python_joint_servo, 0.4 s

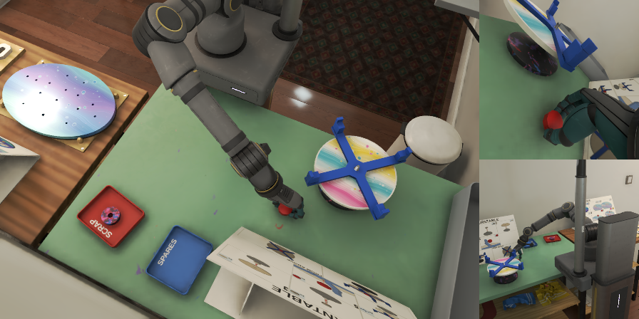R joints 8 71 60 91 -46 27 -35, 416 357 17, 0 0 -100, 1 100 0, 29, tips 13 18 104, 18 60 105, 3 59 105. Torso joints 577. Base. Camera 759 361 851, -44 -18 -88, -42 91 3
arm.servo_j([0.140, 1.246, 1.041, 1.590, -0.808, 0.467, -0.602])
arm.gripper.move(0.029)
arm.move_thumb(0.013, 0.018, 0.104)
arm.move_index(0.018, 0.060, 0.105)
arm.move_middle(0.003, 0.059, 0.105)
torso.move(0.577)
base.move(0.000, 0.000, 0.000)

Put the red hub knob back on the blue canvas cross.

arm.servo_j([0.177, 1.210, 1.134, 1.584, -0.764, 0.585, -0.666])
arm.gripper.move(0.013)
arm.move_thumb(0.014, 0.038, 0.099)
arm.move_index(0.017, 0.046, 0.101)
arm.move_middle(0.003, 0.051, 0.102)
